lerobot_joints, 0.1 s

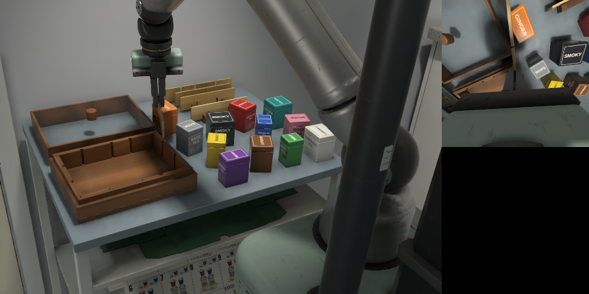R joints -38 36 -31 92 20 57 19, 573 152 124, 0 -2 -100, -31 -95 2, 3. Torso joints 476. Base. Camera -416 553 620, 75 -44 -50, -48 -88 4
{"j1.pos": -38.1, "j2.pos": 36.5, "j3.pos": -31.0, "j4.pos": 92.2, "j5.pos": 20.1, "j6.pos": 57.3, "j7.pos": 19.2, "grip.pos": 3, "t1.pos": 475.7, "forward.pos": 0.0, "left.pos": 0.0, "turn_left.pos": 0.0}

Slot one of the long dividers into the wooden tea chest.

{"j1.pos": -41.6, "j2.pos": 36.5, "j3.pos": -33.0, "j4.pos": 93.0, "j5.pos": 21.4, "j6.pos": 57.4, "j7.pos": 29.2, "grip.pos": 0, "t1.pos": 475.7, "forward.pos": 0.0, "left.pos": 0.3, "turn_left.pos": 0.0}
